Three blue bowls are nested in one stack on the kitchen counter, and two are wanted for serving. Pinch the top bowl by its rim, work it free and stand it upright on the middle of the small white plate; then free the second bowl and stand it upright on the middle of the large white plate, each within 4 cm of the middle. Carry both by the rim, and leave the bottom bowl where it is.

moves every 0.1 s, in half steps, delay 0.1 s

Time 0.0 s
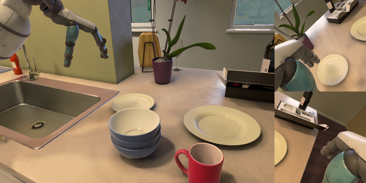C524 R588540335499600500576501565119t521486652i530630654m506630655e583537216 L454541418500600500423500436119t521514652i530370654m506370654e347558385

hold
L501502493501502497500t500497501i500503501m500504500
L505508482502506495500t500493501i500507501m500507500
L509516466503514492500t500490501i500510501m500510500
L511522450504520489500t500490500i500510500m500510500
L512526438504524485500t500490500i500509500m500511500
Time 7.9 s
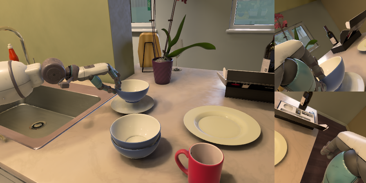C524 R588540335499600500576501565119t521486652i530630654m506630655e583538216 L473582441552582524426557465000t521452653i530433654m505431655e323562370

L498524501
L499518498
L499512498
hold
hold
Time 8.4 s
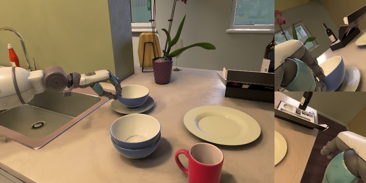C524 R588540335499600500576501565119t521486652i530630654m506630655e583538216 L472589441552582524426557465000t521452653i530433654m505431655e323562370

hold
L500498500
L502500499500500500500t503484495i500510496m501509496
Lt501495499i500503499m500503499
Lt500501500i500499500m500499500
hold
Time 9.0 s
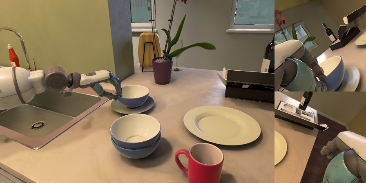C524 R588540335499600500576501565119t521486652i530630654m506630655e583538216 L473588441552582524426557465001t521453653i530432655m505431656e323562370

Li500499500m500499500
Lt500500499m500499500
Lt500502500i500497500m500496500
Lt500507500i500493500m500493500
Lt500508500i500492500m500494499
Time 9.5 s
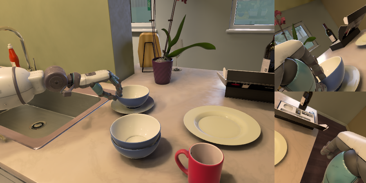C524 R588540335499600500576501565119t521486652i530630654m506630655e583538216 L473588441552582524426557465007t521456653i530430655m506427655e323562370

Lt501504500
hold
hold
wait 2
L495486498t500502500i500498500m500498500
L489470496t500504500i500496500m500496500
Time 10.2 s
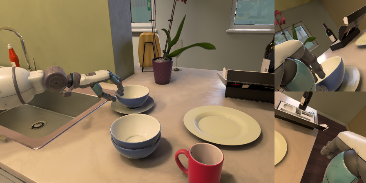C524 R588540335499600500576501565119t521486652i530630654m506630655e583538216 L472588441552582524426557465018t521461653i530423655m505423654e323562370

L485448491501506502500
L482432484499512503500
L483430466500522504500
L487440449501532506500
L495460437501536506500
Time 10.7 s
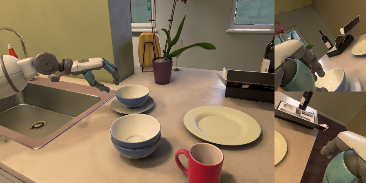C524 R588540335499600500576501565119t521486652i530630654m506630655e583538216 L468573435552583518421555475026t521465653i530419655m505419655e321561368

L501480432498536505500
L506494434499538507500
L507498436499538507500
L508500438499538507500
L507500436499538507500
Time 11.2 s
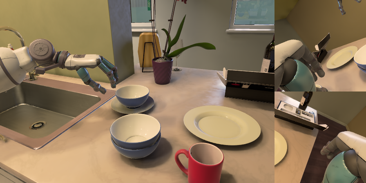C524 R588540335499600500576501565119t521486652i530630654m506630655e583538216 L469568416551586501414550504026t521465653i530419655m505419655e322561369

R500500500 L508500433497536508500
L509500431498536510500
L510500428499538509500
L511504424499536507500
L513514425499532507500
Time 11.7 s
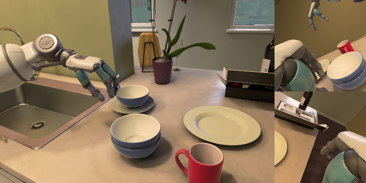C524 R588540335499600500576501565119t521486652i530630654m506630655e583538216 L470568397542589485417545533026t521465653i530419655m505419655e328563374

L516524432499524507500
L517528453497514503500
L514526477
L507516491
L501506497500500500500
